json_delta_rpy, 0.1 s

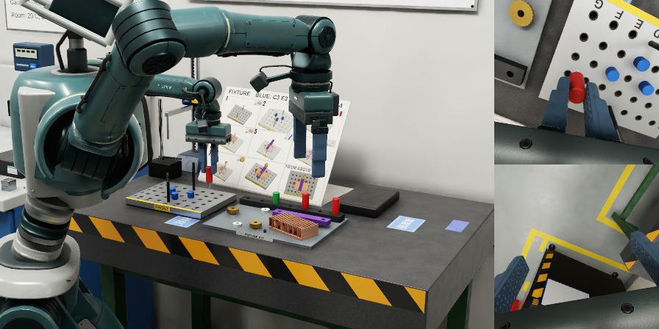R 411 -304 322, 0 0 -100, 0 100 0, 110. L 336 412 109, 1 -1 -100, -87 50 -1, 17. Base. Camera 88 -1490 659, 17 95 -27, 98 -18 0

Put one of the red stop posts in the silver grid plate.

{"left": {"position": {"x": -16.4, "y": 16.1, "z": -0.2}, "grip": 0.00}}
